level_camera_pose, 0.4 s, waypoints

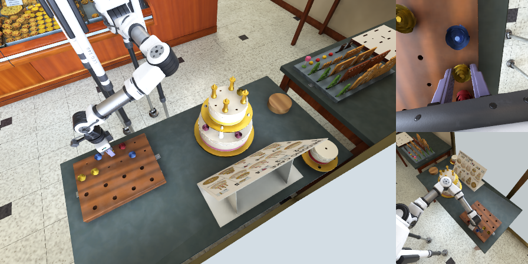R -424 776 407, 2 100 0, -58 1 81, 29. Base. Camera 825, -3 84 54, 100 3 0
R394694352502600500442501581029 B500500500

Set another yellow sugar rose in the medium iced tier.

R395681352502600500441501580026
